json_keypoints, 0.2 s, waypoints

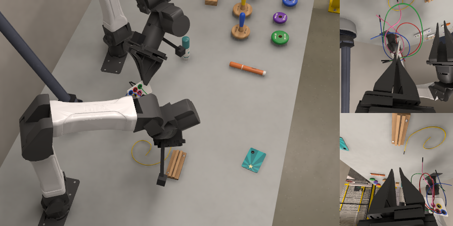R 354 -100 129, 3 55 -83, -97 -19 -17, 14. L 245 36 205, -27 -76 -59, 75 -55 37, 2. Camera 544 -771 1278, -16 55 -82, 97 23 -4
{"right": {"points": [349.7, -166.8, 228.9, 370.1, -97.0, 132.0, 337.0, -103.6, 126.3]}, "left": {"points": [277.1, 127.8, 276.3, 253.5, 30.3, 209.6, 236.7, 42.5, 201.3]}}

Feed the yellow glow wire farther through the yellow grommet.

{"right": {"points": [339.1, -129.5, 229.8, 362.6, -73.6, 124.9, 329.0, -78.3, 120.4]}, "left": {"points": [260.0, 146.6, 272.6, 227.7, 50.8, 207.2, 212.9, 62.5, 200.4]}}
